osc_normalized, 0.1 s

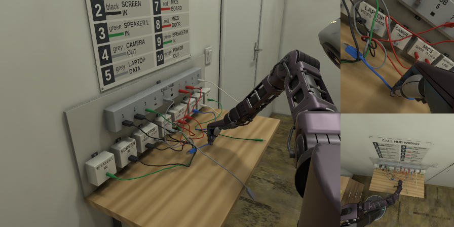R 352 -593 890, 21 10 -97, 90 -40 15, 0, tips 13 38 105, 14 44 106, 5 37 54, -8 36 47, -18 35 43. Base. Camera 218 325 1422, 29 -87 -40, -96 -29 -5

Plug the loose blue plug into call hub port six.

[-0.016, -0.014, 0.003, -0.010, 0.006, -0.024, 0.99, 0.000, 0.000, 0.000, 0.000, 0.000, 0.000, 0.000, 0.000, 0.000, 0.000, 0.000, 0.000, 0.000, 0.000, 0.000, 0.000, 0.000, 0.000]
